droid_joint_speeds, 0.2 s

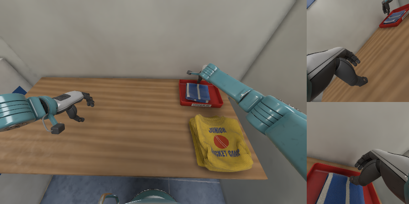R joints 68 21 -64 45 13 -47 76, 740 -289 88, 31 0 -95, 83 -49 27, 34, tips 15 22 124, 21 71 125, 4 71 125. L joints 44 80 -53 139 38 -55 55, 423 266 182, 16 -5 -99, -95 26 -17, 52, tips 15 -13 124, 21 -80 126, 4 -81 125. Torso joints 328. Base. Head 0 50. Camera 138 0 580, 64 0 -77, 0 -100 0

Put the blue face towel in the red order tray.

[-0.02, 0.20, 0.02, 0.48, 0.11, -0.33, -0.11, 0.50, 0.000, -0.042, -0.001, 0.002, 0.042, -0.003, 0.000, 0.046, -0.003, 0.00, 0.00, 0.00, 0.01, 0.00, -0.01, 0.01, 0.46, 0.000, 0.000, 0.000, 0.000, 0.000, 0.000, 0.000, 0.000, 0.000, 0.000, 0.000, 0.000, 0.00, 0.00, 0.00]
